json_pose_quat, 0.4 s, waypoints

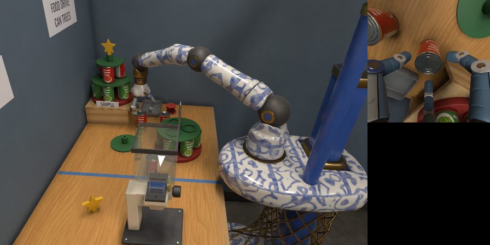R 584 -367 102, 1 -2 -100, 100 6 1, 70, tips 0 -43 147, 37 21 146, -37 21 147. Base. Camera 375 856 797, -1 -85 -53, -100 -2 5
{"arm": {"position": [0.584, -0.367, 0.102], "rotation": [0.009, 0.685, 0.729, -0.002], "gripper": 0.070, "thumb": [0.000, -0.043, 0.147], "index": [0.037, 0.021, 0.146], "middle": [-0.037, 0.021, 0.147]}, "base": [0.000, 0.000, 0.000]}

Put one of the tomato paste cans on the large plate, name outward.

{"arm": {"position": [0.584, -0.367, 0.073], "rotation": [0.010, 0.686, 0.728, -0.002], "thumb": [0.000, -0.042, 0.146]}}
